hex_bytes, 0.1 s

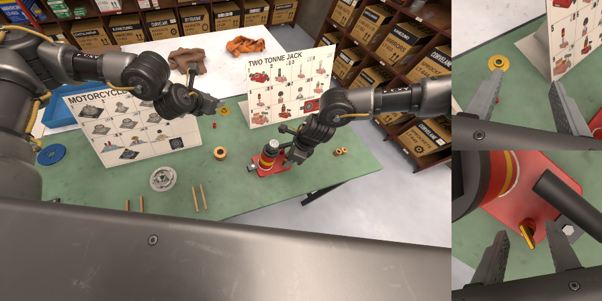R 248 607 315, -12 99 1, 39 4 92, 42. L -39 425 459, 43 59 69, 85 0 -53, 54. Base. Camera 669, 0 86 51, 100 0 0

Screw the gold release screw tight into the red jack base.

7FF7FB7FF7FA7FC7B8FB580080080080080080082A800800800
